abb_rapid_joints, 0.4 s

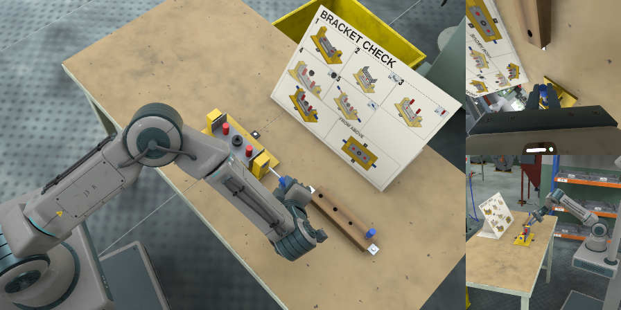R joints -9 59 -49 93 98 89 164, 666 -60 65, 41 70 -58, -68 -19 -71, 15. Torso joints 518. Base. Camera 342 -366 1013, 23 41 -88, 89 -46 2
MoveAbsJ [-8.9,59.2,-49.2,92.7,98.2,89.2,164.4], vmax, fine, tool0;
g_MoveTo 14.5;
Set_torso [517.7];
Set_base [0.0,0.0,0.0];

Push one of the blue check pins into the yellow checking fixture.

MoveAbsJ [-10.1,58.4,-49.1,94.6,98.3,88.4,163.5], vmax, fine, tool0;
g_MoveTo 0.2;
